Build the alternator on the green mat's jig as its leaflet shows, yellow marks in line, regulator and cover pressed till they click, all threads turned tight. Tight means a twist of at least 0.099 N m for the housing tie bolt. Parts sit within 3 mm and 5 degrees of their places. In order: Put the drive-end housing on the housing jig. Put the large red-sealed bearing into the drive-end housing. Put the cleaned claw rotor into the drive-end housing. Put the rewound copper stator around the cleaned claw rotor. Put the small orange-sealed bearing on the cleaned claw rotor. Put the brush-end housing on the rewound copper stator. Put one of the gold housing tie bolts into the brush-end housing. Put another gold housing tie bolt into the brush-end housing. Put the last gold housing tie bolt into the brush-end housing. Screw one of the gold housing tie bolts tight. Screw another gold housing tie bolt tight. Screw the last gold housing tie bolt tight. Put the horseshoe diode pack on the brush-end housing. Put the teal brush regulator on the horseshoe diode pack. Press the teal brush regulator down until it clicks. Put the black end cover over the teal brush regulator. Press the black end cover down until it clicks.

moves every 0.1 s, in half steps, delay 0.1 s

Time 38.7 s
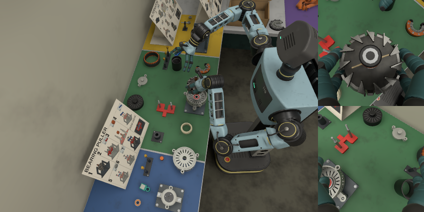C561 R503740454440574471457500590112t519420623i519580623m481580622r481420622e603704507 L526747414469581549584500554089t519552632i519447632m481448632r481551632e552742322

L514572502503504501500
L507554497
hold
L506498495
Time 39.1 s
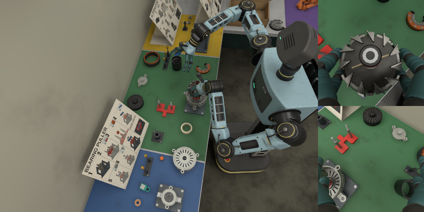C561 R503740454440575471457500590112t519420623i519580623m481580622r481420622e603704507 L527759416470581550586500552089t519552632i519447632m481448632r481551632e555747320

hold
hold
hold
L504490494500500500500
L506494493498500501500
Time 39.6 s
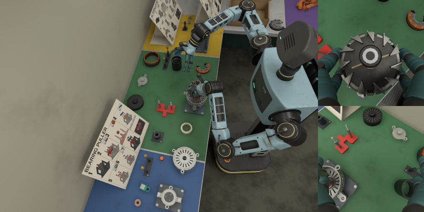C561 R503740454440574471457500590112t519420623i519580623m481580622r481420622e603704507 L528760416470581551586500552089t519552632i519447632m481448632r481551632e555747319

L508498494497500499500
L508500494
L506500495498500501500
L506500495
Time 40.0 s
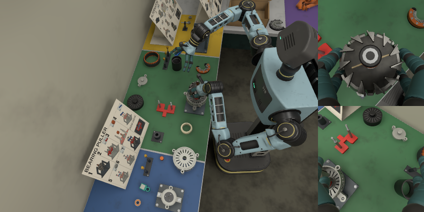C561 R503740454440574471457500590112t519420623i519580623m481580622r481420622e603704507 L528762416471582549586500552089t519552632i519447632m481448632r481551632e556747319

L506500495
L506500495
L504500494
L504500494
